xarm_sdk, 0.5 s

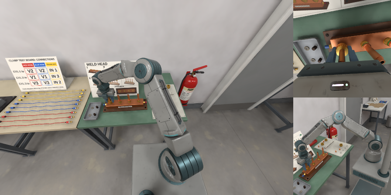R 493 416 72, 0 0 -100, -3 -100 0, 35. Base. Head -2 50. Camera 1 147 678, 65 -3 -76, -4 -100 0
arm.set_servo_cartesian([492.9, 415.6, 72.2, -180.0, 0.0, -1.5])
arm.set_gripper_position(270)
base.move(0.0, 0.0, 0.0)
head.move(-2.4, 49.6)

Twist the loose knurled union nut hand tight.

arm.set_servo_cartesian([492.9, 414.9, 71.9, -179.9, -0.1, -66.2])
arm.set_gripper_position(193)
head.move(-2.3, 49.6)
